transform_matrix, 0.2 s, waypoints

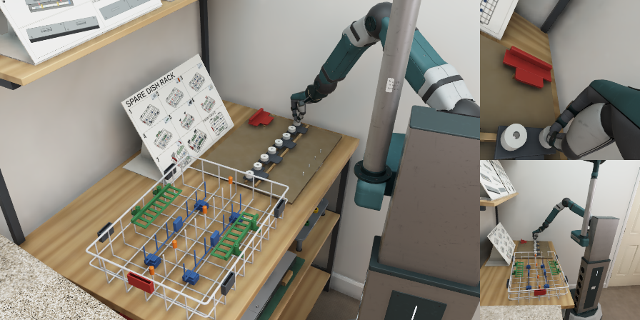R 498 481 52, 4 4 -100, 69 72 6, 0, tips 15 40 122, 17 52 124, 6 45 66. Base. Camera -1062 164 998, 77 27 -58, 33 -94 0
matrix: -0.725 0.688 0.042 0.498 0.689 0.724 0.042 0.481 -0.002 0.060 -0.998 0.052; gripper: 0.000; thumb: 0.015 0.040 0.122; index: 0.017 0.052 0.124; middle: 0.006 0.045 0.066
base: 0.000 0.000 0.000

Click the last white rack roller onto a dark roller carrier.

matrix: -0.728 0.685 0.032 0.499 0.686 0.727 0.030 0.481 -0.003 0.044 -0.999 0.040; thumb: 0.016 0.052 0.118; index: 0.019 0.040 0.118; middle: 0.006 0.044 0.064
base: 0.001 0.000 0.000
